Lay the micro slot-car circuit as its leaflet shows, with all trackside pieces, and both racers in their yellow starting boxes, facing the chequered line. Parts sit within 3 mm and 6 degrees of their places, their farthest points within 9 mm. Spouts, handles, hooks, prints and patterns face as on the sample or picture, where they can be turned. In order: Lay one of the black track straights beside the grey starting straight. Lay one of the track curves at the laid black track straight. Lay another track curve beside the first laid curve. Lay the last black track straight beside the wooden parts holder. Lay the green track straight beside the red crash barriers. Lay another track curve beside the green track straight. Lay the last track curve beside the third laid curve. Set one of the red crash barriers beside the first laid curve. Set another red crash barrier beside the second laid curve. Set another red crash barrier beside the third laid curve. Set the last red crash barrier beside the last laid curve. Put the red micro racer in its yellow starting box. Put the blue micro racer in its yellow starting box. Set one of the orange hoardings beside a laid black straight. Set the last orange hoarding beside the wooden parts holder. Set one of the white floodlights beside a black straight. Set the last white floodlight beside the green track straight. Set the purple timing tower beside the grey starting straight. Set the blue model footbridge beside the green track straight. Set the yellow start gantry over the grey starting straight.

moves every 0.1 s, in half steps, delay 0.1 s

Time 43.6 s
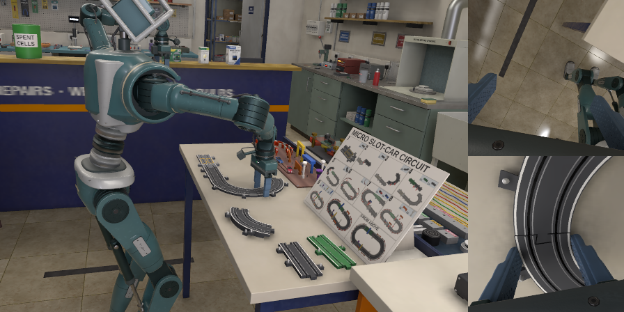C519 R534647580501600501458500591058e516561514 L420569727501600500551500414110e352510695

hold
R498514498
R500508498
R500504498
R500502498
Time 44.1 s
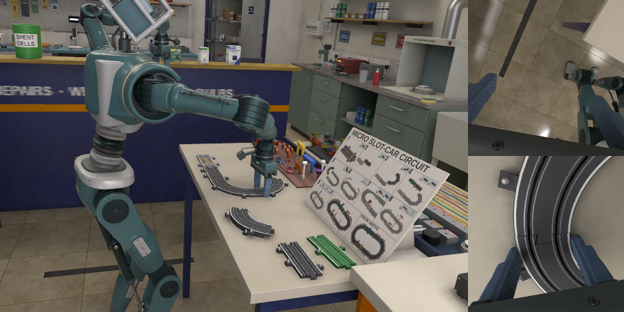C519 R534647580500600501458500591057e516561514 L420569727501600500551500414110e352510695

hold
hold
R500502500498500502510
hold
R500500500
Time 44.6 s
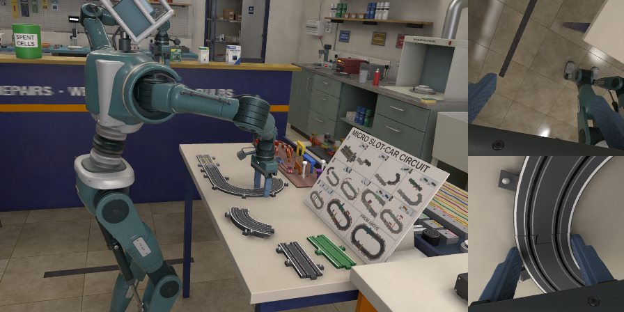C519 R534647580500600500458500591066e516561514 L420569727501600500551500414110e352510695

hold
R500486498500502500500
R501464496
R501448486500512500500
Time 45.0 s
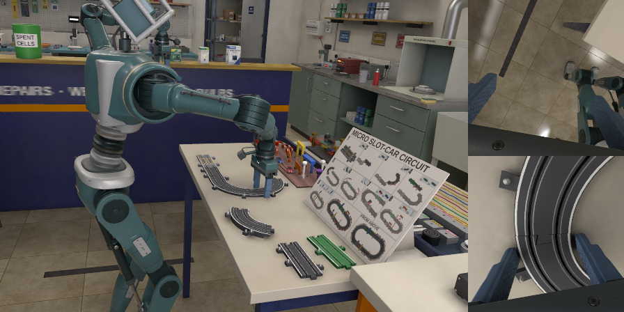C519 R534645580500600500459500591067e516560513 L420569727501600500551500414110e352510695

R503446468500524500500
R509456449500534500518
R510472435500538500500
R510486428500540500500
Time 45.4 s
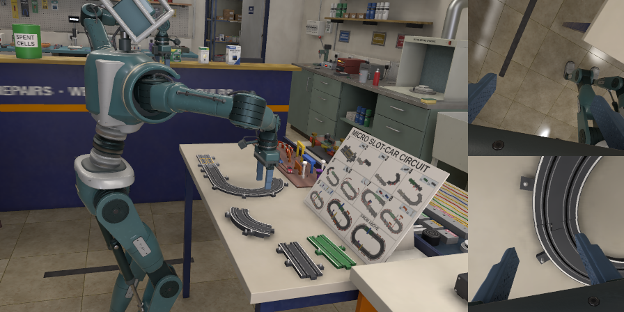C519 R535635572500600500476500597073e510557503 L420569727501600500551500414110e352510695

R510496428500538500500
R512500429500538500500
R512500427500538500500
R510500426498540500500
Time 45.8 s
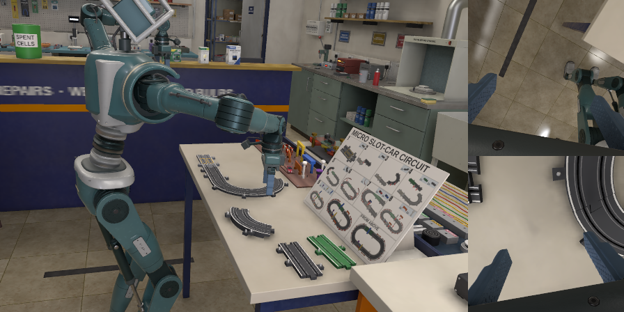C519 R538634557500600500504500600085e501558492 L420569727501600500551500414110e352510695

R510500426498538500500
R510500426500538500500
R510500426500538500500
R510500428500538500500
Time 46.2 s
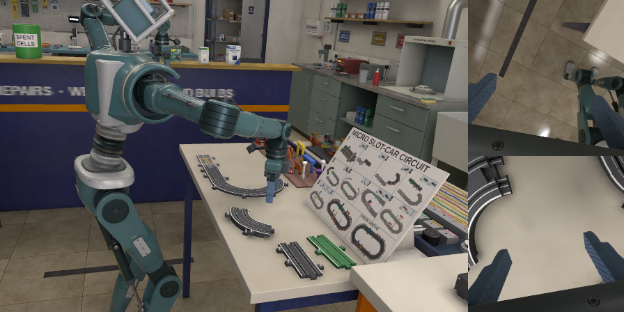C519 R540633541500600501532500595085e492559484 L420569727501600500551500414110e352510695

R510500426498538500500
R510500426498538500500
R512500427500538500500
R512500429500540500500
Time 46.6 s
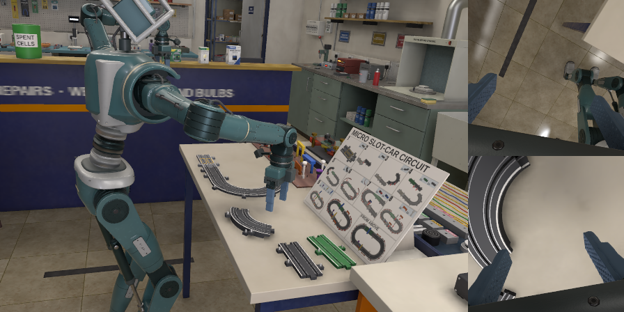C519 R542633525500600500557500582085e484560479 L420569727501600500551500414110e352510695

R510500428500540500500e469508485
R510500426498538500500e470508487
R510500426498538500500e474506488
R512500427500538500500e479504491
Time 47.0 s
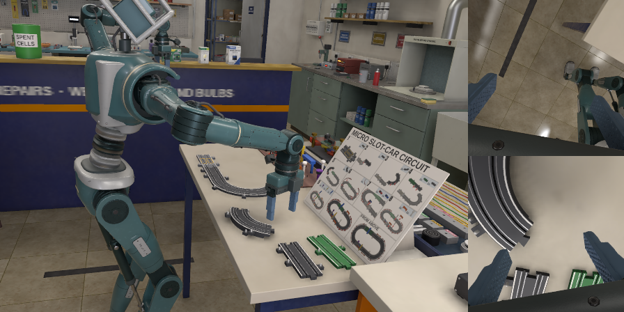C519 R544633510500600500578500562085e478561476 L420569727501600500551500414110e352510695

R510504428500538500500
R510506428498538500500
R510514428498536500500
R509522441500530500500
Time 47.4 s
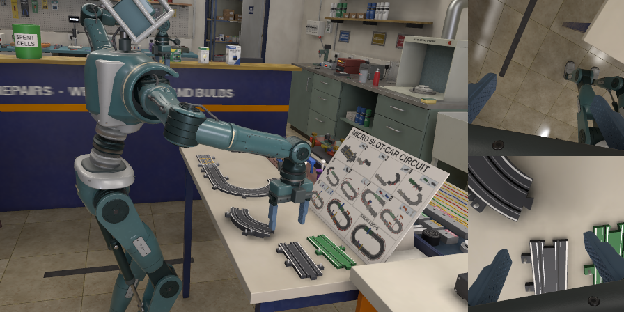C519 R546634495500600500592500538085e476561475 L420569727501600500551500414110e352510695

R504528462500518500500
R504522482
R501512494500502500500
hold
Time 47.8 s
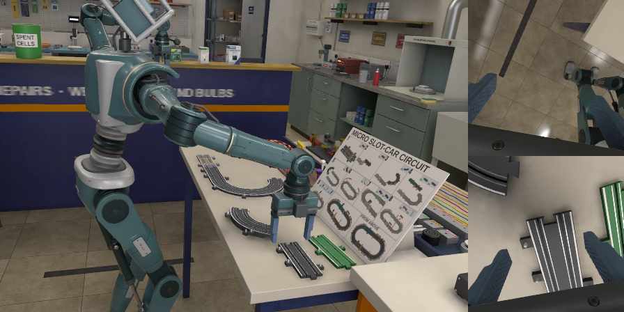C519 R547639488500600500596500527085e477561475 L420569727501600500551500414110e352510695

hold
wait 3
R500500502
hold
hold
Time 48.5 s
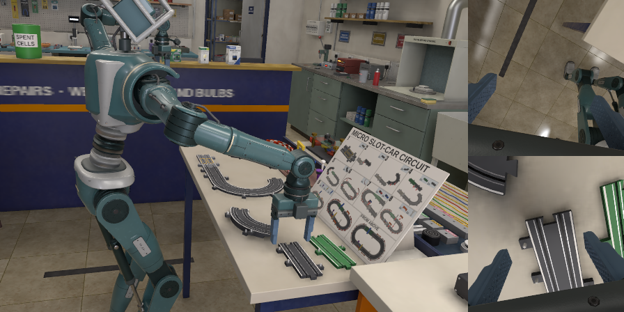C519 R547639488500600500596500527085e477561475 L420569727501600500551500414110e352510695

hold
R500512502
R501524504
R501528504
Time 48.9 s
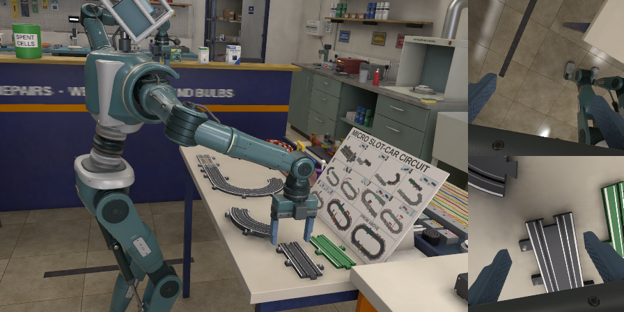C519 R547642488500600500596500527085e478561476 L420569727501600500551500414110e352510695

R502522502
R500520500
R500516500
R500510500
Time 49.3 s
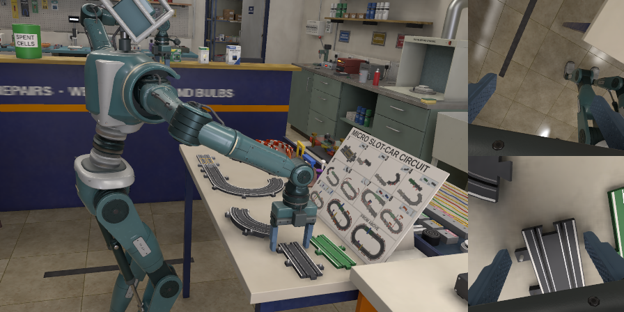C519 R547646488500600500596500527085e480561477 L420569727501600500551500414110e352510695

hold
hold
R500500500500500500476
hold
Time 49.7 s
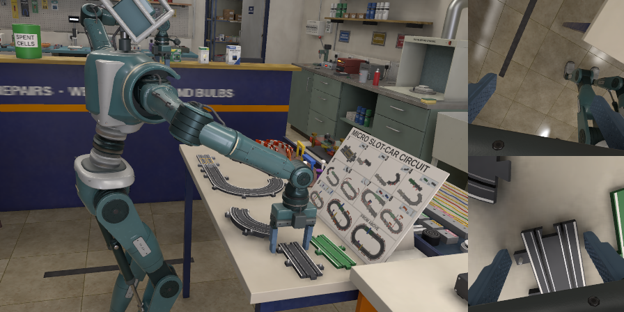C519 R547647488500600500596500527083e480561477 L420569727501600500551500414110e352510695

hold
hold
hold
hold
R500478500
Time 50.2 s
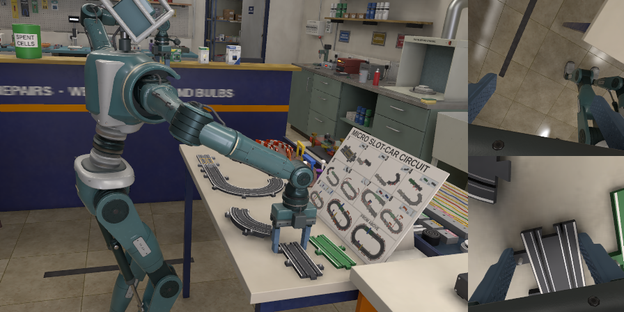C519 R547647488500600500596500527073e480561477 L420569727501600500551500414110e352510695

R501458506500504500500
R500452527500516500500
R500460547500528500500
R500474555498534500500e503508505
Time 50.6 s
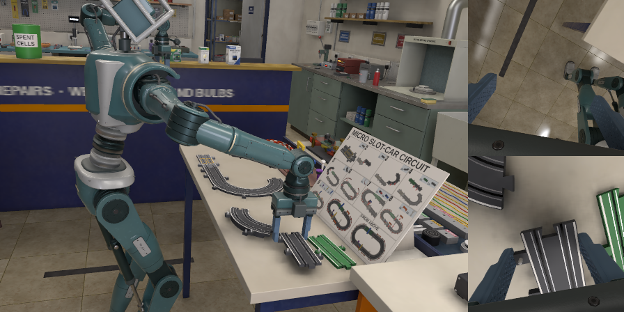C519 R547638494500600500599500516072e478560476 L420569727501600500551500414110e352510695

R502488556500538500500e509506504
R502494556500538498500
R500500555500538500500
R500500557500540500500
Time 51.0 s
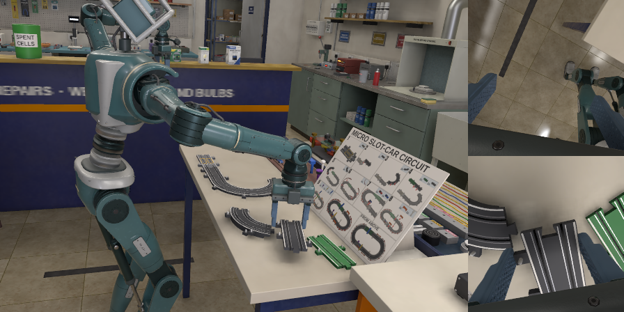C519 R547636505500600500599500489072e481561477 L420569727501600500551500414110e352510695

R500500555502540500500
R502500556500540500500
R500500555500538500500
R500500555500538500500
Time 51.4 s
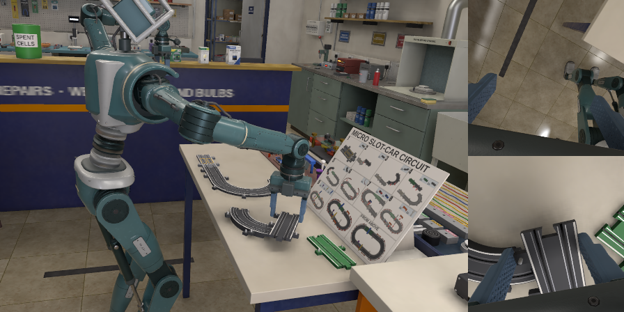C519 R548636517500600500592500461072e486560480 L420569727501600500551500414110e352510695

R500500555500540500500
R502500556500540500500
R502500556500540500500
R500498557500538500500
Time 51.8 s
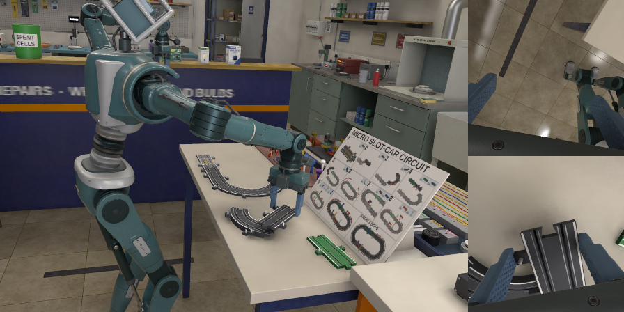C519 R548636529500600500577500436072e492559484 L420569727501600500551500414110e352510695

R500498555500538498500
R500500555500540498500
R500500555502540500500
R500500555502540500500
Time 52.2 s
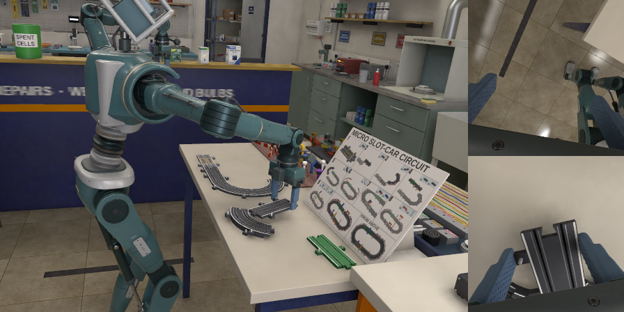C519 R548636541500600500556500417072e498559489 L420569727501600500551500414110e352510695

R502500556500540500500e534492532
R500500555500538500500e533490534
R500500555500538500500e531492536 Le500504502
R500502555500540500500
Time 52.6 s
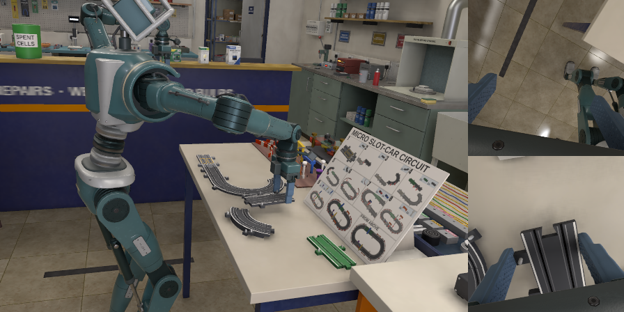C519 R548636552500600500530500405072e505557496 L420569727500600500551500414110e352510695

R502498556500540500500
R500498555500540500500
R500500555500538500500
R500500555500538500500
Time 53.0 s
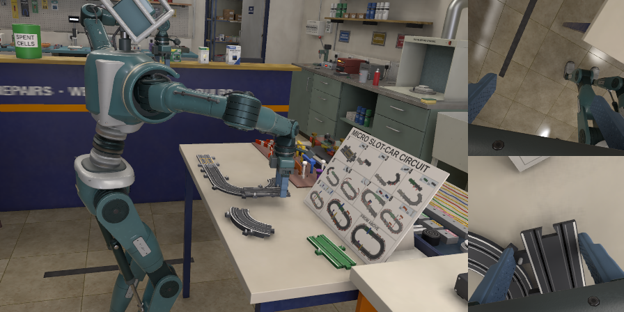C519 R548636564500600500502500400072e511557504 L420569727501600500551500414110e352510695

R502500556502540500500
R500500555502540500500
R500500555500538500500
R500500555500538500500e522496548
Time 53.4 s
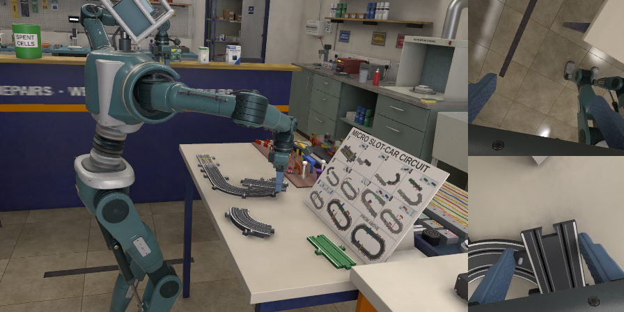C519 R548636576500600500474500404072e516557513 L420569727501600500551500414110e352510695

R502500556500540500500e522494550
R502498556500540500500
R500500555500538500500
R500500555500538500500
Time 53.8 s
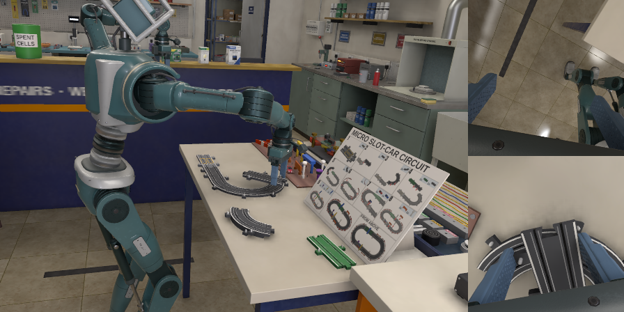C519 R549636588500600500447500415072e520557523 L420569727501600500551500414110e352510695

R500500555500540500500
R500500555500540498500
R500500555500538498500
R500500555500538500500
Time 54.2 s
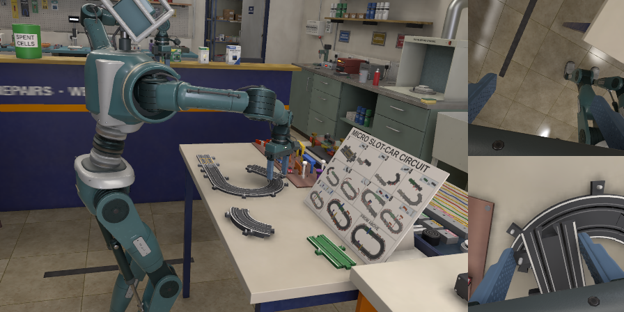C519 R549636599501600499425500434072e522558533 L420569727501600500551500414110e352510695

R500500555500540500500
R500502555500540500500
R502504556500538500500
R502512556502538500500
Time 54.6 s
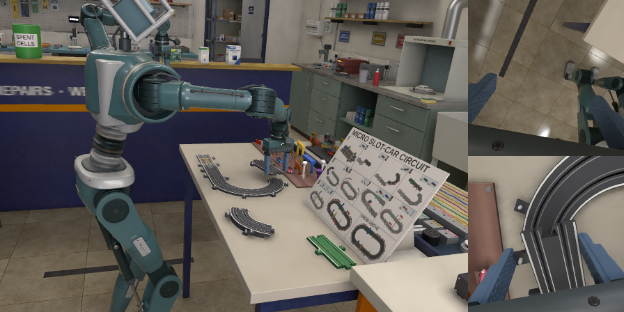C519 R549637611500600499409500458072e524559545 L420569727501600500551500414110e352510695

R500520553502534500500
R499526541500524500500
R501528525500512498500e497512530
R500520508e499502514
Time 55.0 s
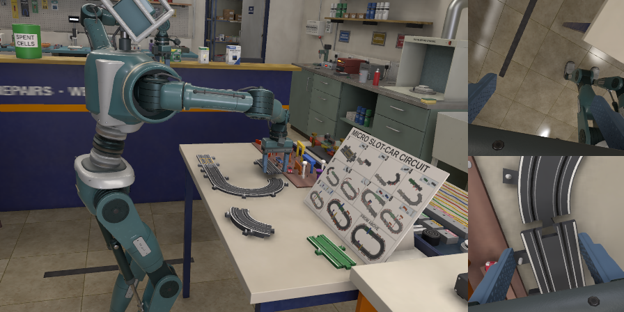C519 R549642620500600499403500475072e523562554 L420569727501600500551500414110e352511695

Re500498502
hold
hold
R501502496
R502502492
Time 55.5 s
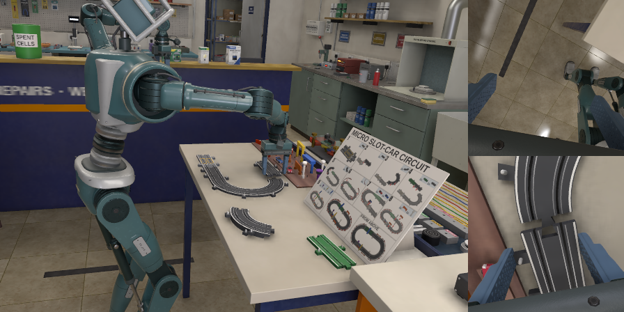C519 R549643620501600500403501475072e523562554 L420569727501600500551500414110e352510695

R502502492
R501502496
R500508498
R500512498
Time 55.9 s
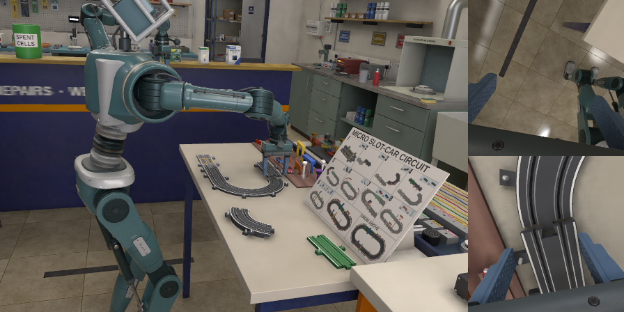C519 R549643619501600500403501475072e523563554 L420569727501600500551500414110e352510695

R500512500
R500512500
R500516500
R500520500500500502500
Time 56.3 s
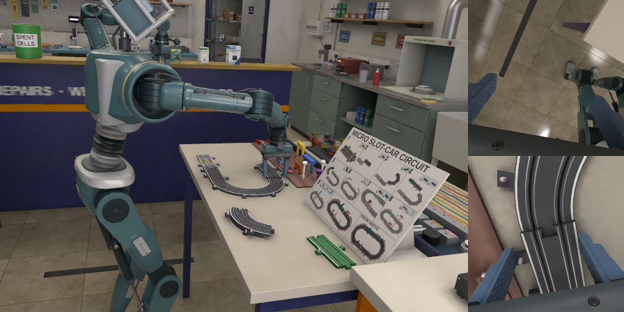C519 R549645619501600500403501475072e523564554 L420569727501600500551500414110e352510695

R500522500
R500522500
R500522498
R498520498
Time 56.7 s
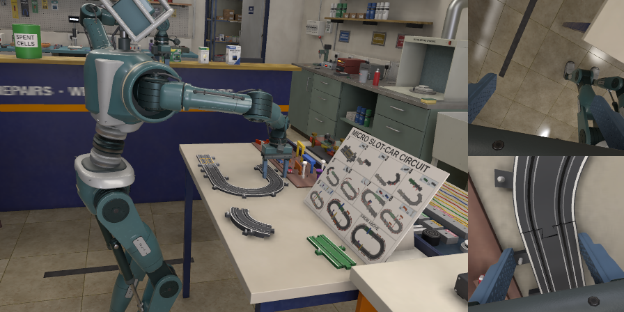C519 R549646619501600500403501475073e523564555 L420569727501600500551500414110e352510695

R498514498
R498508498
R498504498
R500502498
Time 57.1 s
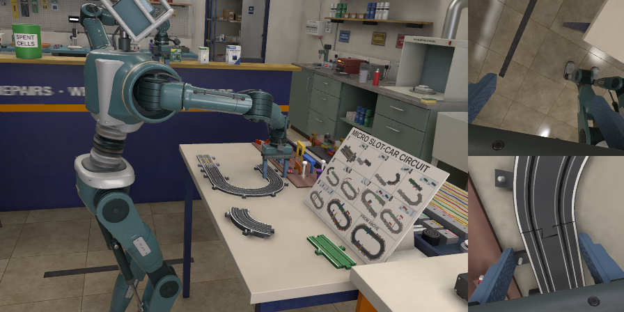C519 R549646619501600500403501475072e523564554 L420569727501600500551500414110e352510695

R500500498
hold
hold
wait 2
R498502498
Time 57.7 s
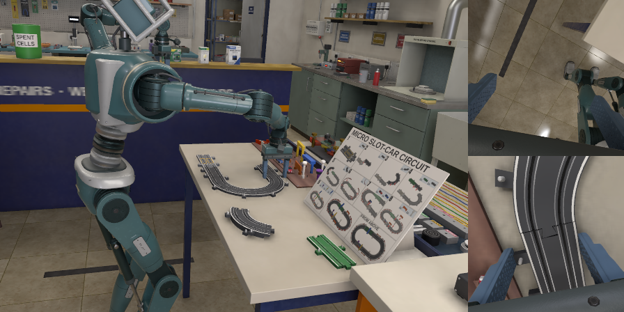C519 R549646619500600500403500475072e523564554 L420569727501600500551500414110e352510695

hold
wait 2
R498502502498498500500
R498502502498496500500
hold
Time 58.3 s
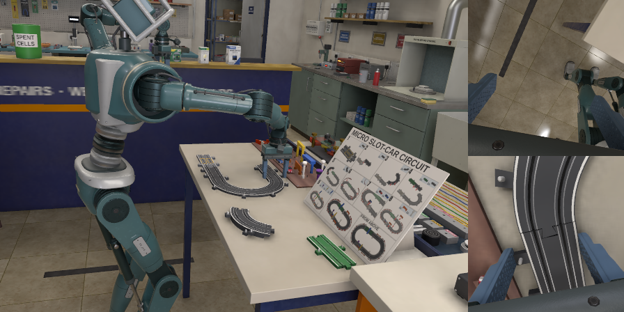C519 R549646619501600500403501474073e523564554 L420569727501600500551500414110e352510695

R498502502500498500510
hold
hold
R500500500
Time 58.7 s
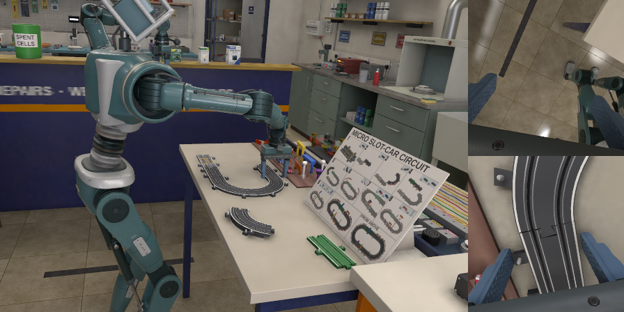C519 R549646619501600500404501473082e523564554 L420569727501600500551500414110e352510695

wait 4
R502498500
hold
hold
R502474500
R502446498
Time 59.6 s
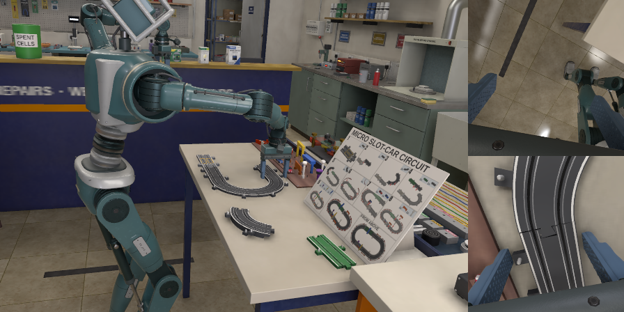C519 R549645619500600500404500473082e523563554 L420569727501600500551500414110e352510695

R505418487
R505410466500498500488
R512426435
R518456408500498502500
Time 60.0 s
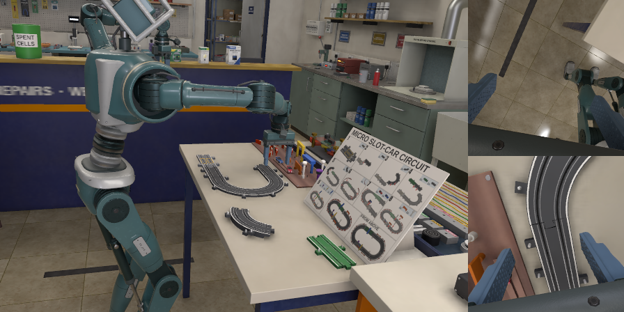C519 R550628612501600500404501472070e523555544 L420569727501600500551500414110e352510695

R522482390498498502500
R521494388498496500500
R521500388
R523500386500498500500
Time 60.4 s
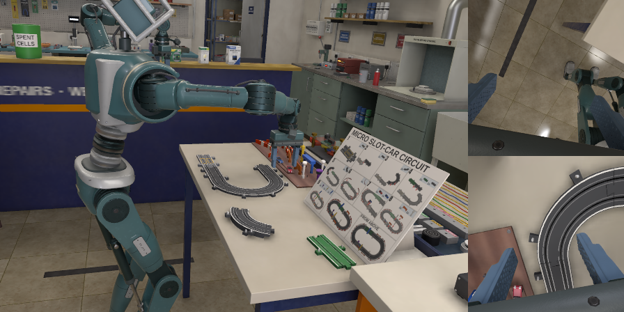C519 R555625589501600500405501470071e520553524 L420569727501600500551500414110e352510695

R523500386500498502500e469498419
R521500388e467498427
R521500388500498500500e464500431
R523500388500496500500
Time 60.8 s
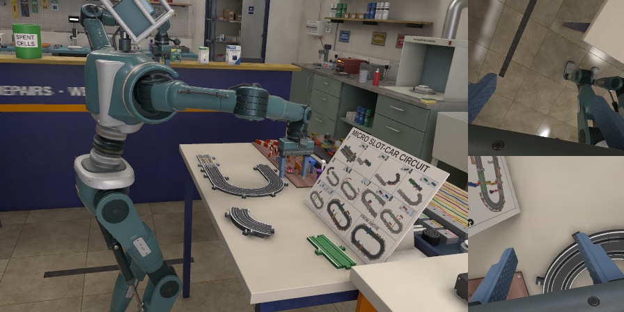C519 R559625565500600500405500469071e513553508 L420569727501600500551500414110e352511695

R523500386
R523498386498498500500
R521500388498498500500
R521500388500498500500
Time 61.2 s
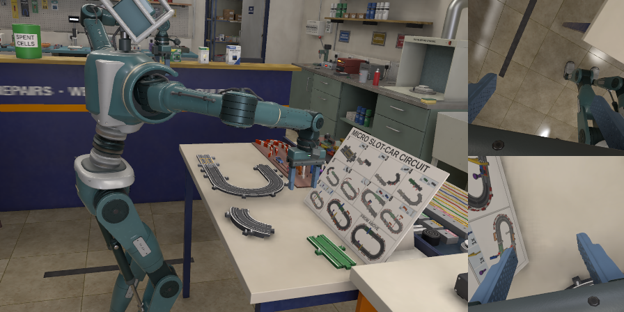C519 R564625541500600500406500467071e505555496 L420569727501600500551500414110e352511695

R521500388500498500500
R523500386
R523508388498498500500
R519518394498496500500
